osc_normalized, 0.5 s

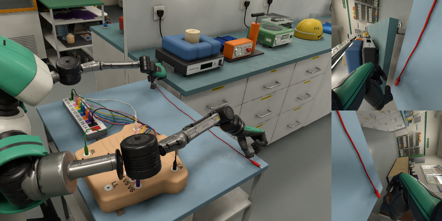R 807 -394 880, 8 -60 -79, 99 13 0, 5, tips 18 33 106, 18 61 108, 6 44 74, -10 40 66, -21 39 59. L 828 297 882, 12 67 -73, -98 17 -1, 6, tips 17 -32 107, 18 -62 107, 7 -43 74, -10 -40 66, -22 -39 60. Base. Camera 95 -792 1523, 51 68 -53, 82 -57 5

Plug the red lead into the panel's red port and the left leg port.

[0.008, -0.032, -0.124, 0.000, 0.001, -0.069, 0.90, 0.000, 0.000, 0.000, 0.000, 0.000, 0.000, 0.000, 0.000, 0.000, 0.000, 0.000, 0.000, 0.000, 0.000, 0.000, 0.009, 0.011, -0.128, -0.002, -0.014, 0.041, 0.88, 0.000, 0.000, 0.000, 0.000, 0.000, 0.000, 0.000, 0.000, 0.000, 0.000, 0.000, 0.000, 0.000, 0.000, 0.000, 0.000, 0.000, 0.000]
